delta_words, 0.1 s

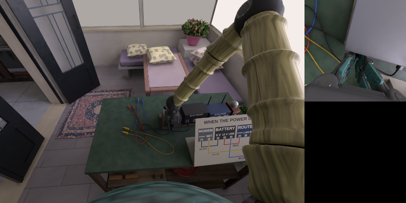R 119 783 541, 0 100 1, 99 0 16, 11. Base. Head -12 45. Camera 850, 0 71 71, 100 0 0

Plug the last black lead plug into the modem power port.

R near 1 close 11 B500500500
